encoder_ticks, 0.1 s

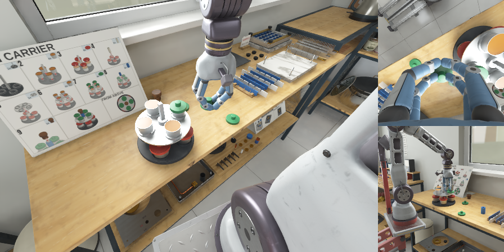R joints 8 -6 133 -1 53 -86, 620 -47 154, 1 -1 -100, 21 98 -1, 0, tips 19 -6 144, 18 7 143, -18 15 146, -18 -13 146. Torso joints 352. Base. Camera 304 159 462, 62 -26 -74, -39 -92 0
2140,1979,3560,2041,2648,1072,0,19,-6,144,18,7,143,-18,15,146,-18,-13,146,352,0,0,2048

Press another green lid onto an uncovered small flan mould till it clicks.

2034,1948,3548,2044,2698,1193,0,19,-7,144,18,8,144,-18,7,143,-18,-5,144,352,0,0,2048
